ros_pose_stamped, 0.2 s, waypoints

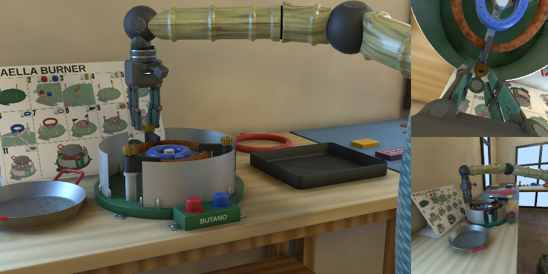R 910 94 119, -1 -1 -100, 16 99 -1, 31. Base. Camera -291 748 406, 80 -55 -24, -57 -82 0
pose: {position: {x: 0.9105, y: 0.0944, z: 0.1191}, orientation: {x: -0.080, y: -0.997, z: 0.003, w: 0.003}}
gripper: {position: 0.0309}
base: {forward: 0.0000, left: 0.0000, turn_left: 0.000}

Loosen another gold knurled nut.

pose: {position: {x: 0.9112, y: 0.0873, z: 0.1186}, orientation: {x: -0.076, y: -0.997, z: -0.001, w: -0.002}}
gripper: {position: 0.0308}
base: {forward: 0.0001, left: 0.0000, turn_left: 0.001}
